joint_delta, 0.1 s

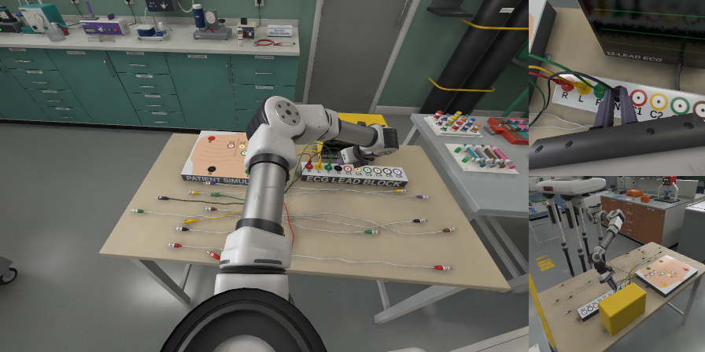R joints 13 104 118 80 106 70 75, 758 -434 910, 56 4 -83, 8 -100 1, 11. Torso joints 677. Base. Camera 247 -17 1467, 66 -15 -74, -22 -98 0

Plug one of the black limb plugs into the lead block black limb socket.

R502495503497504497497489
